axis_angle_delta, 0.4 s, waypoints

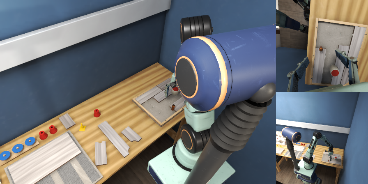R 362 -239 105, 1 -1 -100, 87 49 0, 106. Base. Camera -151 418 975, 56 -41 -72, -56 -83 4

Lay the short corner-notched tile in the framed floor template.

position: -0.7 12.8 0.0; rotation: 0.00 0.02 1.00 28.2
